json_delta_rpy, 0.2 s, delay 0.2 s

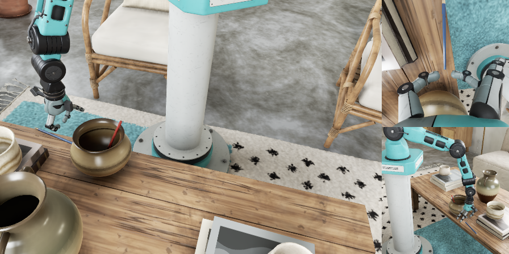R 506 36 458, 3 -5 -100, -79 -61 0, 18, tips 0 -17 108, 19 83 111, 0 16 109, -19 86 109. Camera 584 856 1158, -43 -60 -67, -85 53 8

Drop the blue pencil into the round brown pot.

{"arm": {"position": {"x": 0.1, "y": 0.0, "z": -0.8}, "rotation": {"roll": -0.2, "pitch": -0.1, "yaw": -0.1}}}
